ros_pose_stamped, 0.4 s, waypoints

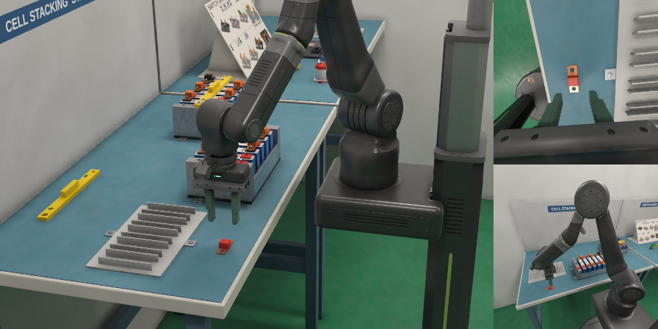R 316 364 70, 0 -1 -100, 100 -1 0, 43. Base. Camera -181 1769 845, 27 -87 -40, -96 -29 -3
pose: {position: {x: 0.3165, y: 0.3639, z: 0.0698}, orientation: {x: 0.710, y: 0.704, z: -0.003, w: 0.005}}
gripper: {position: 0.0427}
base: {forward: 0.0000, left: 0.0000, turn_left: 0.000}

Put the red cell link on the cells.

pose: {position: {x: 0.3111, y: 0.3748, z: 0.0578}, orientation: {x: 0.704, y: 0.710, z: -0.001, w: 0.000}}
base: {forward: 0.0000, left: 0.0000, turn_left: -0.001}
